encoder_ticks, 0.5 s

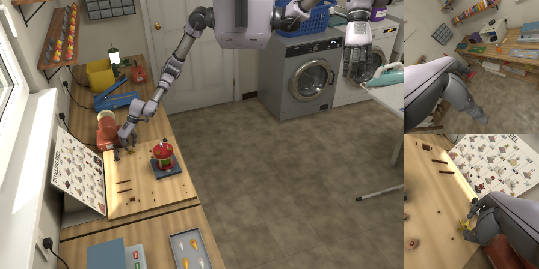R joints -3 32 79 13 -43 34, 448 -550 59, 2 0 -100, 87 -48 2, 16, tips 15 25 123, 22 67 124, 5 43 74, -11 40 65, -27 38 59. L joints -23 142 75 -27 43 166, 592 425 635, 0 0 -100, -100 0 0, 96, tips 15 12 123, 26 -105 124, 5 -106 125, -16 -106 122, -40 -102 103. Torso joints 754. Base. Camera 1687 240 1127, -77 -24 -59, -24 97 -7
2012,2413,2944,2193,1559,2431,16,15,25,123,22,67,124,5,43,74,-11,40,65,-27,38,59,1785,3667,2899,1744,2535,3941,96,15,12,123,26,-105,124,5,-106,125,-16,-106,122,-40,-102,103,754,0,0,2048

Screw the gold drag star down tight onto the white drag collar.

2023,2403,2915,2187,1578,2422,20,15,23,124,23,70,126,5,43,75,-11,40,67,-27,38,60,1785,3667,2899,1745,2535,3941,96,15,12,123,26,-105,124,5,-106,125,-16,-106,122,-40,-102,103,754,0,0,2048
